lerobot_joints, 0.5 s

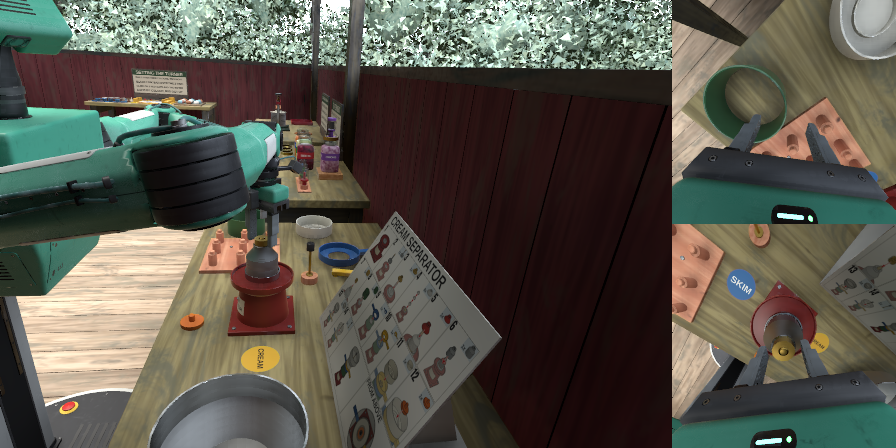R joints 105 20 -95 105 -77 86 -144, 500 2 190, 0 0 -100, 74 -67 0, 48. L joints 110 83 -117 115 89 -83 73, 462 469 79, 0 0 -100, 66 -75 0, 67. Torso joints 495. Base. Camera 532 -791 537, 15 92 -37, 99 -13 6
{"right_j1.pos": 105.1, "right_j2.pos": 19.5, "right_j3.pos": -95.5, "right_j4.pos": 105.2, "right_j5.pos": -76.7, "right_j6.pos": 86.1, "right_j7.pos": -143.6, "right_grip.pos": 44, "left_j1.pos": 110.1, "left_j2.pos": 82.7, "left_j3.pos": -117.1, "left_j4.pos": 115.3, "left_j5.pos": 89.0, "left_j6.pos": -82.5, "left_j7.pos": 73.3, "left_grip.pos": 61, "t1.pos": 495.2, "forward.pos": 0.0, "left.pos": 0.0, "turn_left.pos": 0.0}

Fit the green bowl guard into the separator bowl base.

{"right_j1.pos": 104.8, "right_j2.pos": 19.6, "right_j3.pos": -95.2, "right_j4.pos": 105.1, "right_j5.pos": -76.8, "right_j6.pos": 86.5, "right_j7.pos": -147.2, "right_grip.pos": 7, "left_j1.pos": 110.1, "left_j2.pos": 82.6, "left_j3.pos": -117.1, "left_j4.pos": 115.3, "left_j5.pos": 89.0, "left_j6.pos": -82.6, "left_j7.pos": 73.3, "left_grip.pos": 61, "t1.pos": 495.2, "forward.pos": 0.0, "left.pos": 0.0, "turn_left.pos": 0.0}
